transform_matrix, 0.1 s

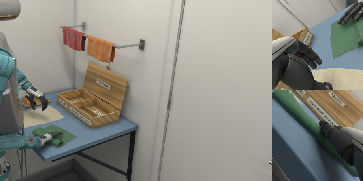R 279 10 763, 34 23 -91, 77 49 41, 30, tips 55 104 74, 26 143 97, 4 154 102. L 284 280 888, 11 -9 -99, -76 63 -14, 44, tips 15 -17 124, 21 -76 125, 4 -77 126. Base. Camera -52 -1382 1675, 49 80 -36, 87 -49 9
right matrix: -0.539 0.768 0.345 0.279 0.842 0.489 0.227 0.010 0.006 0.413 -0.911 0.763; gripper: 0.030; thumb: 0.055 0.104 0.074; index: 0.026 0.143 0.097; middle: 0.004 0.154 0.102
left matrix: -0.635 -0.765 0.111 0.284 -0.773 0.628 -0.090 0.280 -0.001 -0.142 -0.990 0.888; gripper: 0.044; thumb: 0.015 -0.017 0.124; index: 0.021 -0.076 0.125; middle: 0.004 -0.077 0.126
base: 0.000 0.000 0.000

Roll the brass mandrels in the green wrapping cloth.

right matrix: -0.539 0.768 0.346 0.278 0.842 0.490 0.225 0.010 0.003 0.413 -0.911 0.761; thumb: 0.055 0.104 0.075; middle: 0.004 0.153 0.103
left gripper: 0.045
base: 0.000 0.000 -0.001
